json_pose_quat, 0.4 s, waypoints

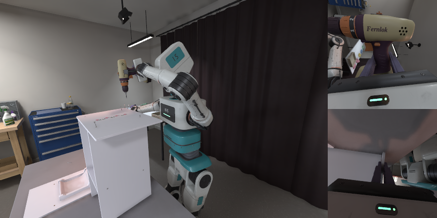R 380 -166 55, -20 81 -55, -97 -24 0, 9. L 289 -176 765, -7 -99 7, 24 5 97, 47. Base. Camera 537 785 703, -42 -88 -22, -90 43 -3
{"right": {"position": [0.380, -0.166, 0.055], "rotation": [0.291, -0.692, 0.544, 0.374], "gripper": 0.009}, "left": {"position": [0.289, -0.176, 0.765], "rotation": [0.722, 0.681, 0.055, -0.114], "gripper": 0.047}, "base": [0.000, 0.000, 0.000]}

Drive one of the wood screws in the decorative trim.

{"right": {"position": [0.384, -0.174, 0.055], "rotation": [0.294, -0.691, 0.546, 0.371], "gripper": 0.000}, "left": {"position": [0.289, -0.177, 0.768], "rotation": [0.722, 0.681, 0.054, -0.112], "gripper": 0.037}}
